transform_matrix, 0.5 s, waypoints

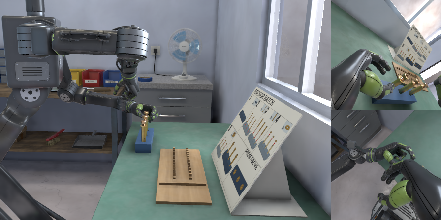R 333 68 187, -54 55 -64, 84 32 -44, 30, tips 15 25 124, 24 69 125, 6 69 125, -10 40 66, -22 39 60. L 450 66 90, -14 -98 -15, -99 14 0, 29, tips 15 -25 124, 24 -69 125, 6 -69 125, -10 -40 66, -22 -39 60. Base. Camera 186 -1312 441, 24 94 -23, 97 -24 2
right matrix: 0.041 0.839 -0.543 0.333 0.774 0.317 0.548 0.068 0.631 -0.443 -0.636 0.187; gripper: 0.030; thumb: 0.015 0.025 0.124; index: 0.024 0.069 0.125; middle: 0.006 0.069 0.125; ring: -0.010 0.040 0.066; little: -0.022 0.039 0.060
left matrix: -0.019 -0.990 -0.140 0.450 -0.146 0.141 -0.979 0.066 0.989 0.002 -0.147 0.090; gripper: 0.029; thumb: 0.015 -0.025 0.124; index: 0.024 -0.069 0.125; middle: 0.006 -0.069 0.125; ring: -0.010 -0.040 0.066; little: -0.022 -0.039 0.060
base: 0.000 0.000 0.000

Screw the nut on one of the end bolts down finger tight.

right matrix: -0.438 0.886 -0.150 0.415 0.885 0.455 0.101 0.022 0.158 -0.088 -0.983 0.172; thumb: 0.015 0.024 0.124; ring: -0.010 0.040 0.065
left matrix: -0.021 -0.990 -0.140 0.450 -0.146 0.141 -0.979 0.066 0.989 0.000 -0.148 0.091; gripper: 0.030; index: 0.024 -0.069 0.126; middle: 0.006 -0.070 0.125; ring: -0.010 -0.040 0.067; little: -0.021 -0.039 0.060
